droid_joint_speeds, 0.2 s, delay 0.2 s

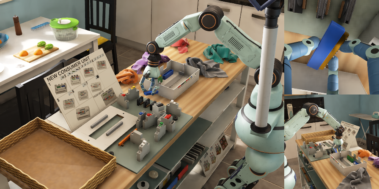R joints -11 42 84 17 47 15, 554 170 62, -2 23 -97, 96 -26 -8, 31, tips 0 -29 147, 16 13 144, -16 13 144. Torso joints 301. Base. Camera -359 1491 1074, 50 -68 -54, -81 -59 0

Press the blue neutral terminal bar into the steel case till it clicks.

[0.00, -0.55, 0.70, -0.33, -0.12, -1.19, 0.88, 0.000, 0.000, 0.000, 0.000, 0.000, 0.000, 0.000, 0.000, 0.000, 0.000, 0.000, 0.000, 0.00]
